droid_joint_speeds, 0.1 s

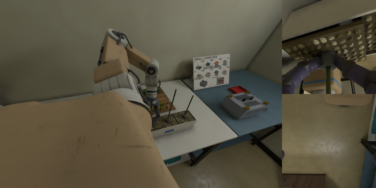R joints 126 22 -103 104 -84 32 80, 366 -182 307, 0 0 -100, 0 100 0, 126, tips 0 -74 146, 0 74 147. L joints 18 102 -47 121 -55 25 -83, 166 405 113, -14 -48 -87, 96 -28 0, 15, tips 0 15 146, 0 -16 146. Torso joints 517. Base. Head 77 40. Camera 38 85 615, 17 74 -65, 97 -23 0

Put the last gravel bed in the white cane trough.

[0.00, 0.00, 0.00, 0.00, 0.00, 0.00, 0.00, 0.00, 0.000, 0.000, 0.000, 0.000, 0.000, 0.000, -0.05, -0.10, -0.03, -0.08, 0.02, -0.08, -0.05, 1.00, 0.000, 0.000, 0.000, 0.000, 0.000, 0.000, 0.000, 0.000, 0.000, 0.00, 0.00, 0.00]
